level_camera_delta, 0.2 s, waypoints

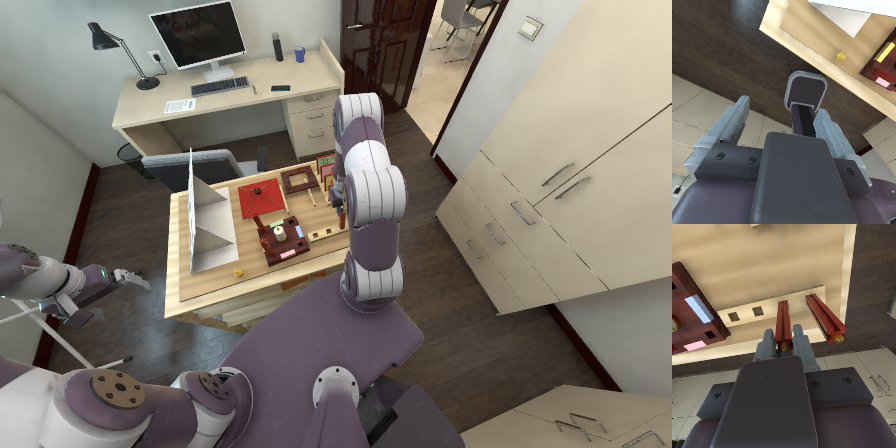R 27 749 492, 0 100 -1, 95 0 30, 27. L -506 547 109, 0 100 0, 79 0 61, 94. Base. Head -38 60. Camera 912, 0 87 50, 100 0 0

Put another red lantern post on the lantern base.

R500493500500499500482 L500500500 B500500500 E501500
